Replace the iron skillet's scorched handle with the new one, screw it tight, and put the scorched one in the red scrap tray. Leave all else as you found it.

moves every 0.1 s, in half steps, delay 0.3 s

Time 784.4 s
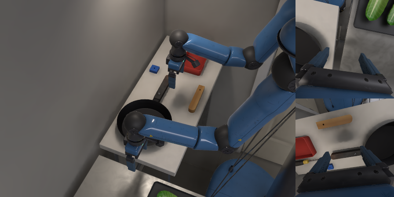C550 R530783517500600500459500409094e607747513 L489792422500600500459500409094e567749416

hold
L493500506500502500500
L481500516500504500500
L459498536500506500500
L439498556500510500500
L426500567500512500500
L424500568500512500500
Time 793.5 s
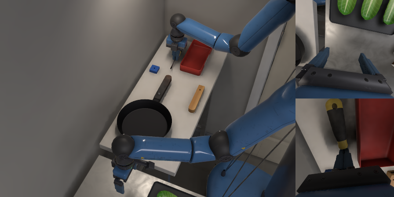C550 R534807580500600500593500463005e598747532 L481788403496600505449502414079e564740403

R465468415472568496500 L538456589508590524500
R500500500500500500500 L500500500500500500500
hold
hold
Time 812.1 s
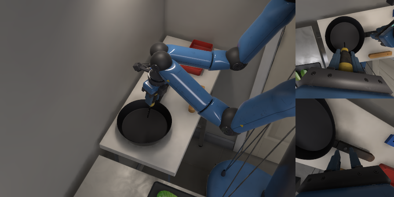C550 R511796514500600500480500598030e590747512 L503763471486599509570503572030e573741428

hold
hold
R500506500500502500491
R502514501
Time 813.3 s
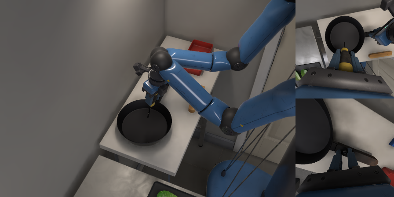C550 R511803514500600500481500598021e591747512 L503763471486599509570503572030e572741428

R500500500500500500485
hold
hold
hold
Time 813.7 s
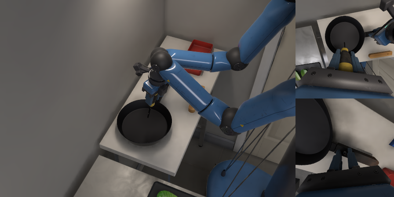C550 R511803514500600500481500598021e591747512 L503763471486599509570503572030e572741428

hold
hold
hold
hold
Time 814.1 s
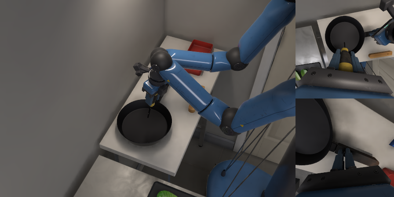C550 R511803514500600500481500598010e591747512 L503763471486599509570503572030e572741428

hold
R500498500500450500500
R500498500500400500500
R500498500500384500500
R500498500500384500500
R500498500500382500500
R500496500500382500500
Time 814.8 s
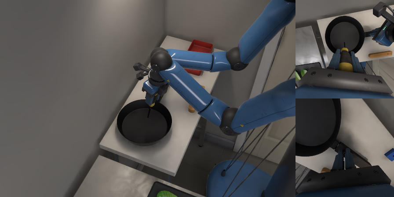C550 R511803514500600500438500578010e591747512 L503763471486599509570503572030e572741428

R500496500500382500500
R500496500500382500500
R500496500500382500500
R500496500500382500500
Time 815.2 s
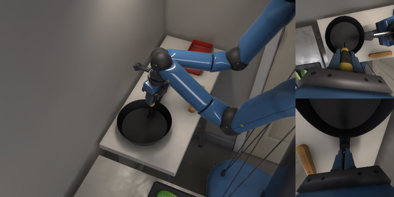C550 R511803514500600500400500500010e591747512 L503763471486599509570503572030e572741428

R500496500500384500500
R500496500500382500500
R500496500500382500500
R500496500500382500500
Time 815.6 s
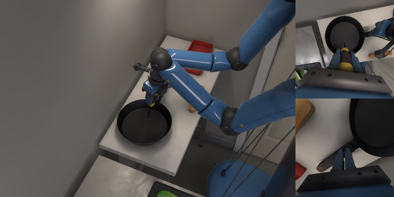C550 R511803514500600500437500422010e591747512 L503763471486599509570503572030e572741428

R500496500499382502500
R500496500499382502500
R500496500502382501500
R500496500502382501500
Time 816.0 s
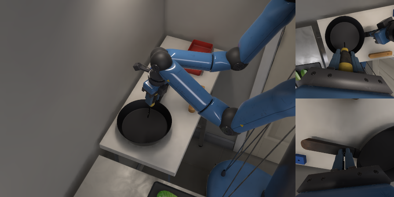C550 R511803514500600500522500402010e591747512 L503763471486599509570503572030e572741428

R500496500500382500500
R500496500500384500500
R500496500500384500500
R500496500500382500500
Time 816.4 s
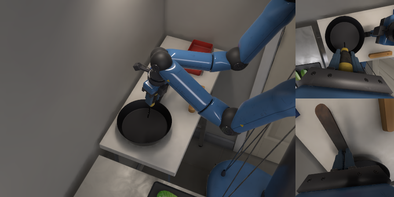C550 R511803514500600500590500457010e591747512 L503763471486599509570503572030e572741428

R500496500499382502500
R501496498499382502500
R500496500500382500500
R502496501500390500515
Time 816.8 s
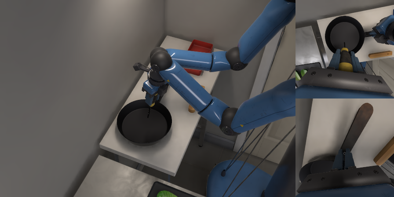C550 R511803514501600500590499543010e591747512 L503763471486599509570503572030e572741428

R502496501500432500508
R503496499500476500500
hold
R502498501
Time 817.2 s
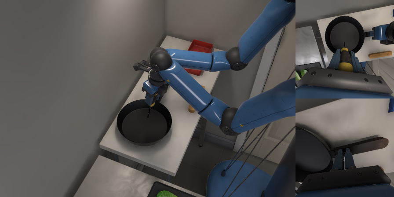C550 R511803514501600500530500595010e591747512 L503763471486599509570503572030e572741428

hold
R500500500500510500500
R501500498500550500500
R501500498500594500500
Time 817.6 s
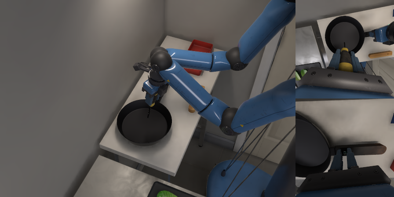C550 R511803514501600500526500597018e591747512 L503763471486599509570503572030e572741428

R500500500500614500500
R502500501500618500500
R502498501500618500500
R500498500500616500500
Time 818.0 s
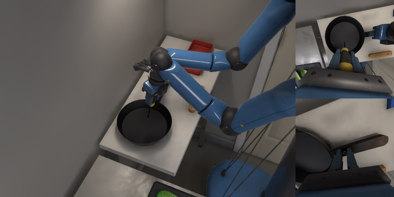C550 R511803514500600500568500574018e591747512 L503763471486599509570503572030e572741428

R500500500500616500500
R500500500500618500500
R501500498500618500500
R501500498500618500500
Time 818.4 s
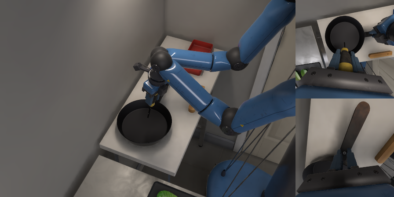C550 R511803514500600500600500493018e591747512 L503763471486599509570503572030e573741428

R502498501500618500500
R502498501500618500500
R500500500498618499500
R500500500498616499500
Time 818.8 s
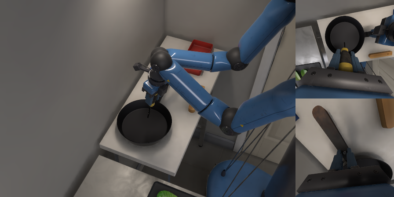C550 R511803514500600500557500418018e592747512 L503763471486599509570503572030e572741428

R500498500500616500500
R500498500500618500500
R500500500500618500500
R500500500500618500500
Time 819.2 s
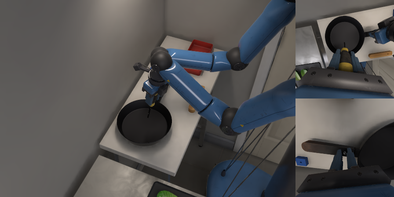C550 R511803514500600500472500404018e591747512 L503763471486599509570503572030e572741428

R500500500500618500500
R502498501500618500500
R502498501500618500500
R500500500500618500500
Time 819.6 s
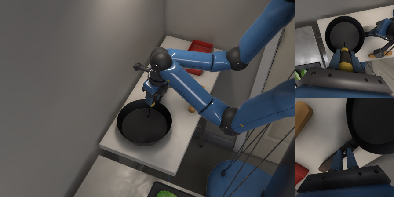C550 R511803514500600500407500463018e591747512 L503763471486599509570503572030e572741428

R500500500500618500500
R501498498499618502500
R501498498499618502500
R500500500500610500489
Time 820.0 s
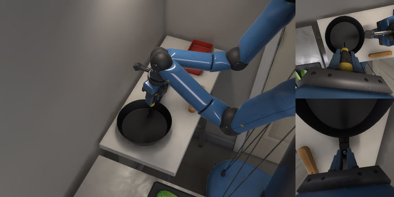C550 R511803514500600500413500549018e591747512 L503763471486599509570503572030e572741428

R502500501500568500500
hold
hold
hold
